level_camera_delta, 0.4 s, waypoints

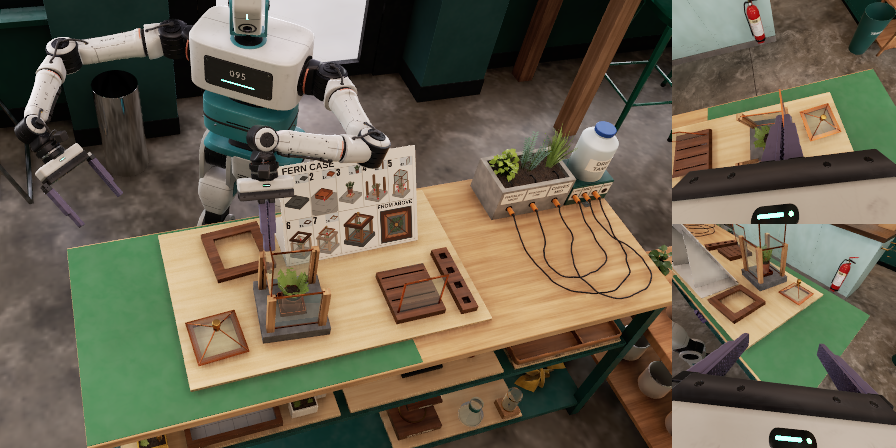R -486 1399 1233, 66 62 -42, -53 0 -85, 128. L -25 1287 1049, 13 81 -58, -98 0 -22, 2. Base. Camera 1600, 8 75 66, 99 -11 0

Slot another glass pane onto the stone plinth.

L500574501500500500498 B500500500
